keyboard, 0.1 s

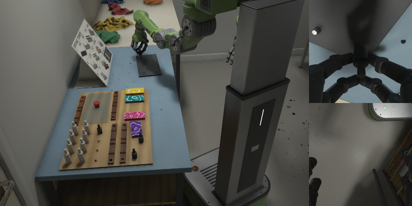R 496 864 1646, 0 100 0, -88 0 -47, 126, tips 18 -74 147, 18 74 147, -18 74 147, -18 -74 147. L -144 830 1754, -15 97 20, -82 -1 -57, 16, tips 18 16 146, 18 -16 146, -18 -7 143, -18 5 143. Base. Camera 887, -3 58 81, 100 5 0

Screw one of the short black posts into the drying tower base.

L> d1 w1 x15
